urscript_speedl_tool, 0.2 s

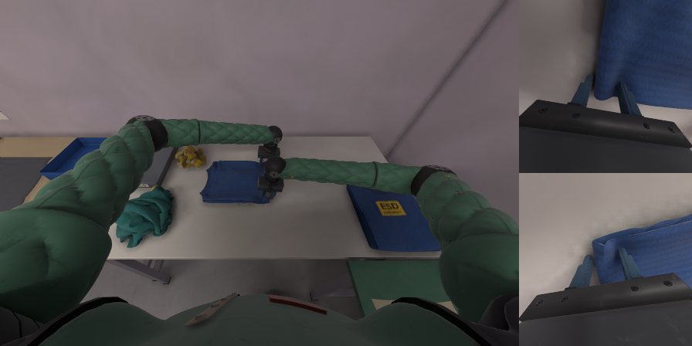R 33 706 463, -14 99 0, -99 -14 0, 46. L 33 706 667, -14 99 0, -99 -14 0, 44. Base. Head 0 49. Camera 723, 0 76 65, 100 0 0

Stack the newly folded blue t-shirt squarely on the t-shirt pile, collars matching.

speedl(in_tool([0.000, 0.000, 0.000, 0.02, 0.00, 0.00]), a=5) # right
rq_move(166) # right
speedl(in_tool([0.000, 0.004, 0.003, -0.02, 0.00, 0.00]), a=5) # left
rq_move(166) # left
set_base([0.000, 0.000, 0.00])
set_head([0.00, 0.00])
